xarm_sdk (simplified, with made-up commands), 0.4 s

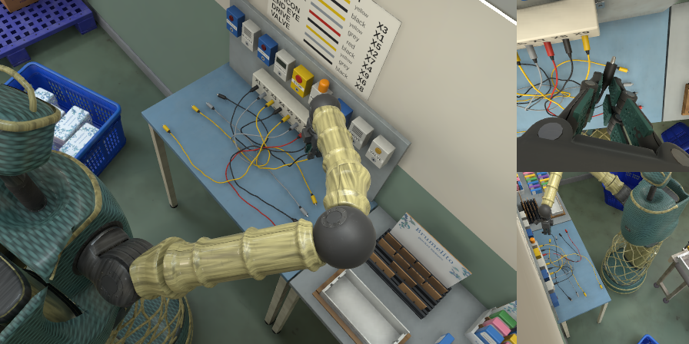R 716 -363 1088, 7 -1 -100, -63 -77 -4, 13. Base. Camera -40 -597 2272, 43 24 -87, 58 -81 6
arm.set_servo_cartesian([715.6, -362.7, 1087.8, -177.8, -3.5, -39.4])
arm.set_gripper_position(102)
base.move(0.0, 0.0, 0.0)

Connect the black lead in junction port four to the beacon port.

arm.set_servo_cartesian([754.1, -287.2, 1125.2, -180.4, -2.6, -15.1])
arm.set_gripper_position(2)
base.move(-0.1, 0.1, 0.0)
